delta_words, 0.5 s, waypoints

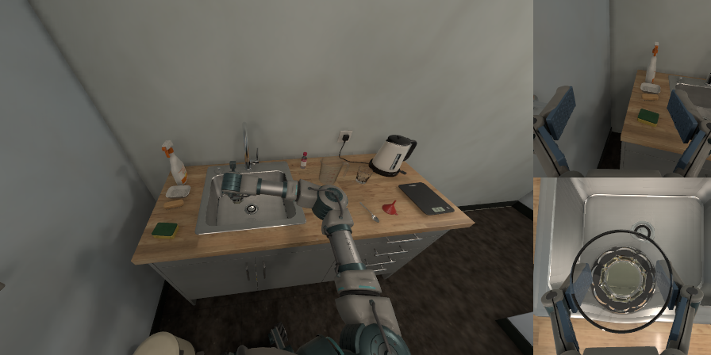R -136 585 553, -11 80 59, 98 0 18, 74. L -494 323 83, -32 7 94, 95 0 32, 96. Base. Head -23 42. Camera 1662, 0 67 74, 100 0 0

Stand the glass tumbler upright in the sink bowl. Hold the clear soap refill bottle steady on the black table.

R right 9 down 5 away 9 tipaway 0 close 10 L right 0 tipaway 0 B500500500 E500500
